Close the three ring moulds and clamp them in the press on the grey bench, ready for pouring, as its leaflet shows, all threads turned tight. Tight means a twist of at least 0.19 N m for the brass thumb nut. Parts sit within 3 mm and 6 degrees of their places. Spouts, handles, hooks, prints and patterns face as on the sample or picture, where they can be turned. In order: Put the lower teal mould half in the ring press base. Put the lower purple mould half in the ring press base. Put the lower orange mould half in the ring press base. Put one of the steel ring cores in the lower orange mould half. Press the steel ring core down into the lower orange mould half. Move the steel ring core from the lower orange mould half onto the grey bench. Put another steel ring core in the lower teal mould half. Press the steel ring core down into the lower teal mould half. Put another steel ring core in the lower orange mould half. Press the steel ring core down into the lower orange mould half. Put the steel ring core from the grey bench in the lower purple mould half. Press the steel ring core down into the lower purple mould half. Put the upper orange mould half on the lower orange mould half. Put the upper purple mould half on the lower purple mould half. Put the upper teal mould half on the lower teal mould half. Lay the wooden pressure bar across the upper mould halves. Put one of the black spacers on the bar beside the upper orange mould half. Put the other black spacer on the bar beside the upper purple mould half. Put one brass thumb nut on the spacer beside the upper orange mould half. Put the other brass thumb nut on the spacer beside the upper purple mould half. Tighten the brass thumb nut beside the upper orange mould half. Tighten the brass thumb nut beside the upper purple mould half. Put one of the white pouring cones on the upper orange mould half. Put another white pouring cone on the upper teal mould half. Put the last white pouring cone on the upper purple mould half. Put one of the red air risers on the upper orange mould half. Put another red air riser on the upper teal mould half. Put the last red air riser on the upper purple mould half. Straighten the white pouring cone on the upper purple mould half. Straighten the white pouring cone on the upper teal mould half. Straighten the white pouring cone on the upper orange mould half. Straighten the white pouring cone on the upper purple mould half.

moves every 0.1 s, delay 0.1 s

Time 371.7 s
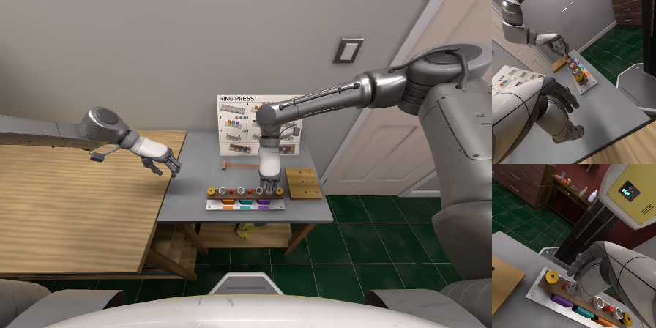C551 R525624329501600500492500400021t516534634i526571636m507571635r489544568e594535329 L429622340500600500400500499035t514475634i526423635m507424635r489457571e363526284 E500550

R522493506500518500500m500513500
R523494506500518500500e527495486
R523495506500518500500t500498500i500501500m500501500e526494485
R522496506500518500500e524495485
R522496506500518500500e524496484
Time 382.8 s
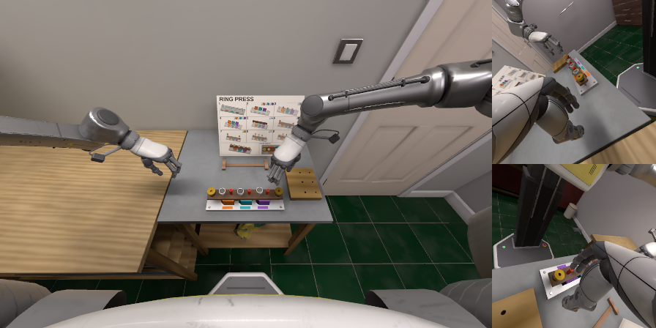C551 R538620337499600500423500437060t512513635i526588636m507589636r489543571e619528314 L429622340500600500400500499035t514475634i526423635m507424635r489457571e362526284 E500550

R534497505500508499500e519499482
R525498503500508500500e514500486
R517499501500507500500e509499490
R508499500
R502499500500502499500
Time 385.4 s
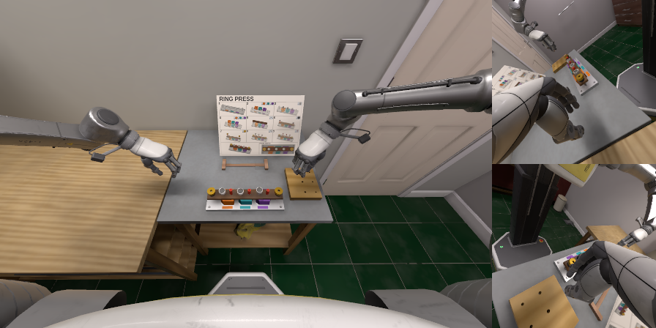C551 R555618340500600500414500449014t516534635i526563636m507565636r489543571e630526303 L429622340500600500400500499035t514475634i526423635m507424635r489457571e362526284 E500550

Rt501505500
Rm500499500
Rt500505499i499498499m500497499r500500499
Rt500502500i500500499m500500499r500500501
Ri500501500r500500501
R500499499500499500500m500501500r500500501
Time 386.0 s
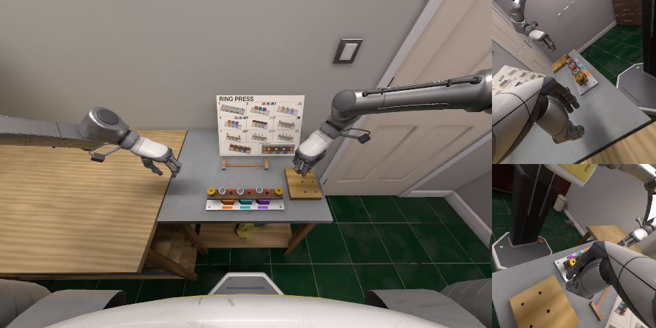C551 R555618340500600500414500449001t517541634i525558635m507559635r489543571e630526303 L429622340500600500400500499035t514475634i526423635m507424635r489457571e362526284 E500550

R496496498500496500500
R489492496500492500500r500500499
R479494493500489500500
R469498490500487500500
R460502488500487500500e471503527
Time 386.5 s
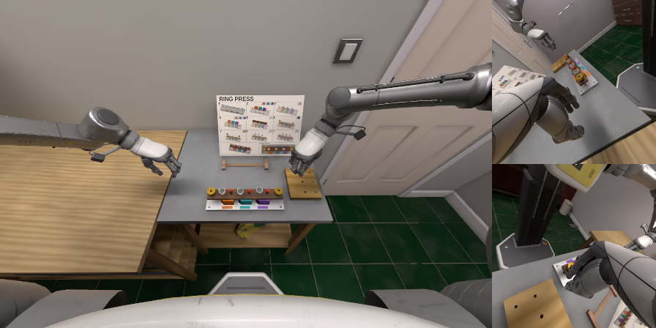C551 R550616339500600500420500440003t517541635i526560636m507560635r489543571e627526306 L429622340500600500400500499035t514475634i526423635m507424635r489457571e362526284 E500550

R454505486500488500500e466503529
R451507485500488500500e462507530
R453508486500488501500e461509528
R459508487500488501500
R467509489500488500500
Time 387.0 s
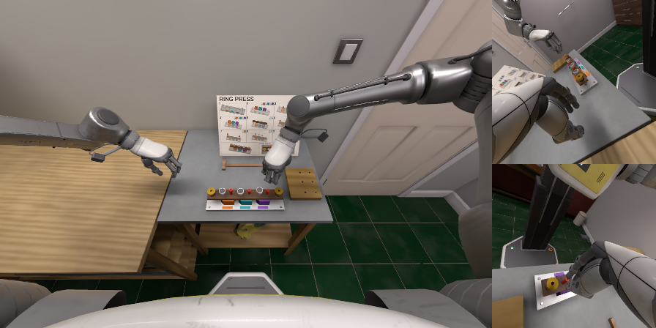C551 R526620332500600500436500423003t517541635i526560636m507560635r489543571e609528321 L429622340500600500400500499035t514475634i526423635m507424635r489457571e363526284 E500550

R478510492500489500500
R489510496500491501500
R497507498
hold
hold
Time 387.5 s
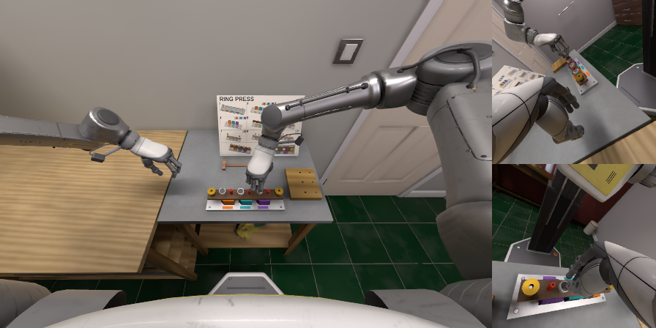C551 R515625328500600499450499413003t517541635i526560636m507560635r489543571e597534328 L429622340500600500400500499035t514475634i526423635m507424635r489457571e363526284 E500550

hold
R501503500501499500500
R502508501501499501500e499505501
R502509500e499505501
R502507500
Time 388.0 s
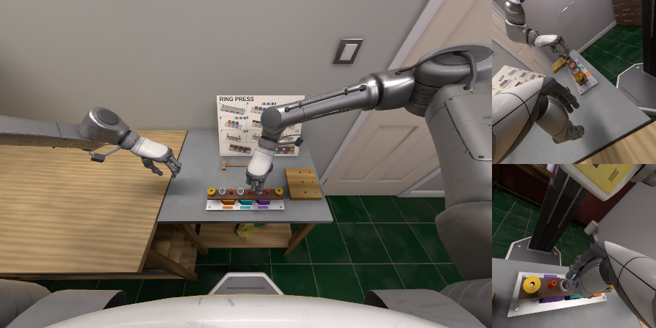C551 R515627329500600500451500413003t517541635i526560636m507560635r489543571e597535328 L429622340500600500400500499035t514475634i526423635m507424635r489457571e363526284 E500550

R502506499
R501505499
R500503498
R500503498
R500503497
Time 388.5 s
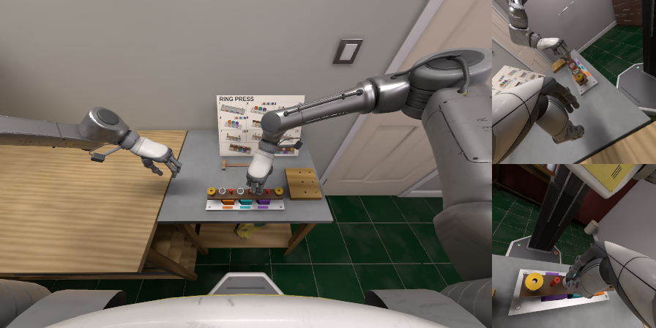C551 R515629329499600500451500413003t517541635i525560635m507560635r489543571e596537328 L429622340500600500400500499035t514475634i526423635m507424635r489457571e363526284 E500550

R500504497
R501506498m500501501
R502507500
Rt500501500
hold
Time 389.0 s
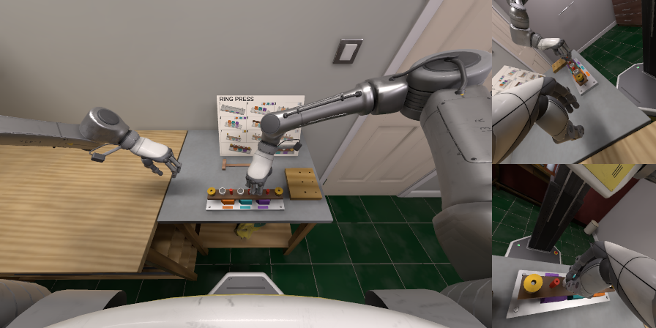C551 R515630329499600500451500413002t517541635i525558635m507559634r489543571e596537329 L429622340500600500400500499035t514475634i526423635m507424635r489457571e363526284 E500550

Ri501502501
Rm501502502
Ri501503501m501503502
R502502499
R501499499t500500499m500503502
R501495499
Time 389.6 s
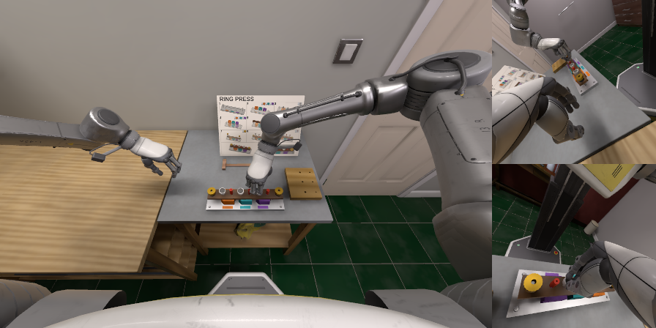C551 R515630329499600500451500413001t517541635i526559635m507559635r489543571e597537329 L429622340500600500400500499035t514475634i526423635m507424635r489457571e363526284 E500550

R501492498m500503502
R501488498i499500500m500501501e500491499
R501487498t500500501i499499500m500499499
R501491499
Rm500498499
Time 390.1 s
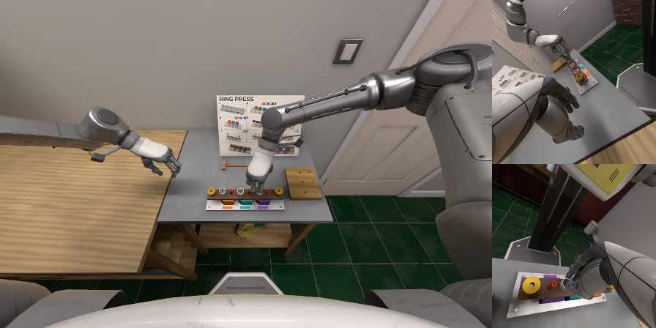C551 R515626328499600500451500413004t517541634i526561636m507562637r489543571e597534328 L429622340500600500400500499035t514475634i526423635m507424635r489457571e363526284 E500550

hold
hold
R504494500500504500500t500499500m500501500
R510489501500508500500t499495500i500504500m500505500
R521488504500510500500t499492500i500507500m500508500
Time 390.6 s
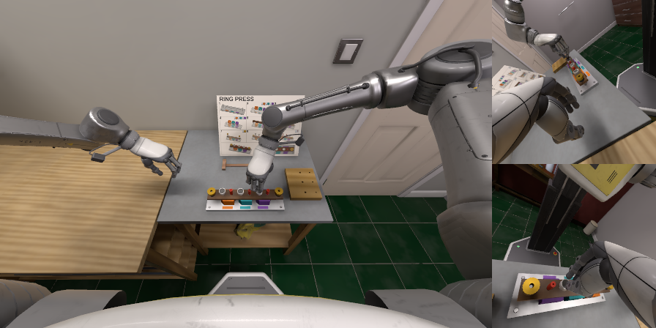C551 R516624329499600500449500414003t517541635i525560636m507560636r489543571e598533327 L429622340500600500400500499035t514475634i526423635m507424635r489457571e363526284 E500550

R531491507500511500500t498490500i500510500m500510500e528491484
R541494510500512500500t498489500i500511500m500511500e533493480
R547495511500512500500t498489500i500512500m500511500e537496476
R550496512500512500500t498489500i500512500m500511500e536497474
R548497512500512499500t498489500i500512500m500511500e531498475
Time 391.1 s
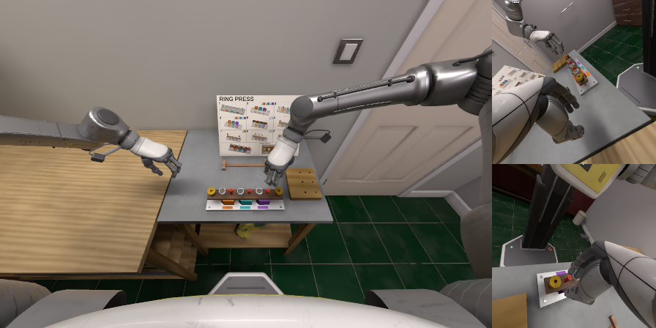C551 R533620334499600500432500427030t515528635i525574636m507574636r489543571e615528317 L429622340500600500400500499035t514475634i526423635m507424635r489457571e363526284 E500550

R541497510500512499500t498488499i500511499m500511499e525499478
R533497508500512500500e520499481
R525498506500512500500i500504500m500505500
R517499504500511499500
R509499501500507499500
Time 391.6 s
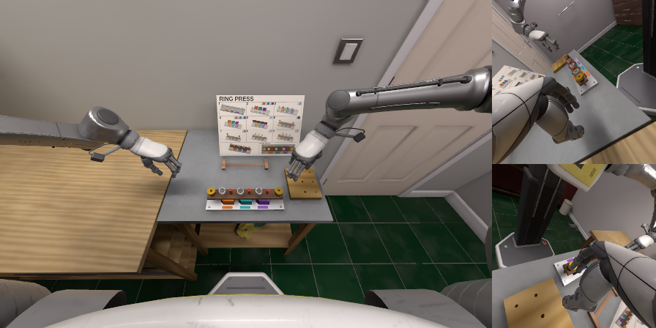C551 R553618339499600500417499444059t512513634i525588635m507588635r489543571e629527305 L429622340500600500400500499035t514475634i526423635m507424635r489457571e362526284 E500550

hold
hold
hold
hold
hold
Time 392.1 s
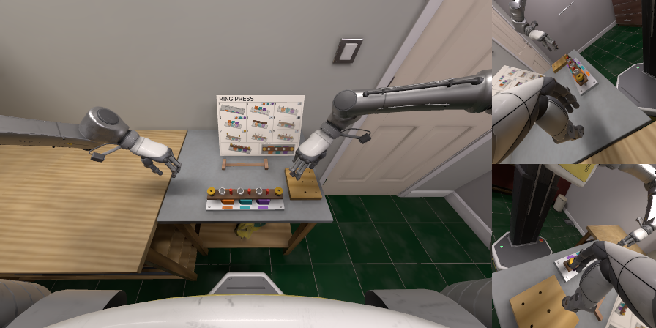C551 R555618340500600500414500449060t512513634i525589636m507589635r489543571e631526303 L429622340500600500400500499035t514475634i526423635m507424635r489457571e362526284 E500550

hold
hold
hold
hold
hold
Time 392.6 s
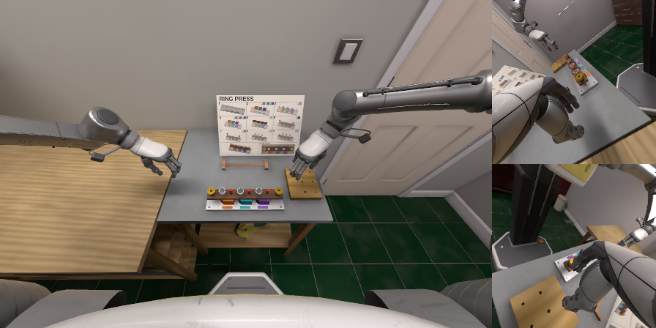C551 R555618340500600500414500449060t512513634i525589636m507589635r489543571e630526303 L429622340500600500400500499035t514475634i526423635m507424635r489457571e362526284 E500550

hold
hold
hold
hold
hold
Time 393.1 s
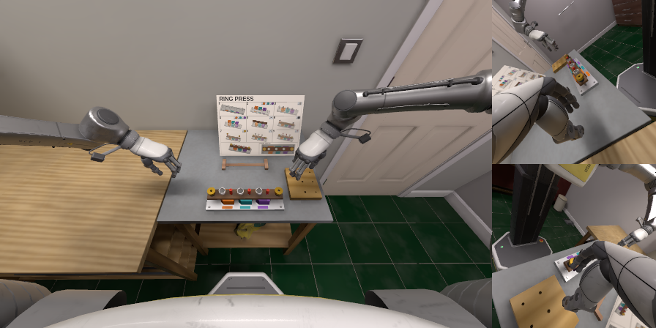C551 R555618340500600500414500449060t512513634i525589636m507589635r489543571e630526303 L429622340500600500400500499035t514475634i526423635m507424635r489457571e362526284 E500550

done
